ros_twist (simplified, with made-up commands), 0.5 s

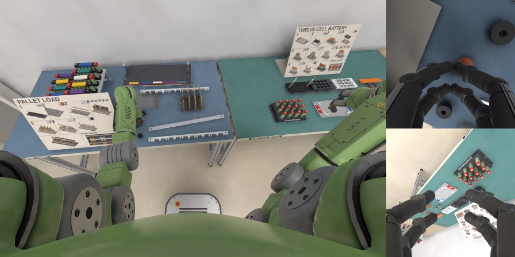R 396 -520 383, 35 -36 -87, 71 71 0, 40, tips 18 -28 147, 18 28 147, -18 28 147, -18 -28 147. L 545 330 33, 0 13 -99, 50 -86 -11, 0, tips 18 11 147, 18 -5 147, -18 -7 147, -18 7 148. Base. Head 0 62. Camera 98 0 816, 47 0 -88, 0 -100 0

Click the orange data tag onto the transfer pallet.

right_twist: {linear: {x: -0.001, y: 0.000, z: 0.000}, angular: {x: 0.00, y: 0.00, z: 0.00}}
right_gripper: {position: 0.040}
right_thumb: {thumb_x: 0.000, thumb_y: 0.000, thumb_z: 0.000}
right_index: {index_x: 0.000, index_y: 0.000, index_z: 0.000}
right_middle: {middle_x: 0.000, middle_y: 0.000, middle_z: 0.000}
right_ring: {ring_x: 0.000, ring_y: 0.000, ring_z: 0.000}
left_twist: {linear: {x: 0.011, y: -0.034, z: 0.045}, angular: {x: -0.24, y: -0.01, z: 0.00}}
left_gripper: {position: 0.038}
left_thumb: {thumb_x: 0.000, thumb_y: 0.037, thumb_z: 0.000}
left_index: {index_x: 0.000, index_y: -0.044, index_z: -0.001}
left_middle: {middle_x: 0.000, middle_y: -0.047, middle_z: 0.002}
left_ring: {ring_x: 0.000, ring_y: 0.044, ring_z: -0.001}
cmd_vel: {linear: {x: 0.000, y: 0.000}, angular: {z: 0.000}}
head: {pan: 0.00, tilt: 0.00}
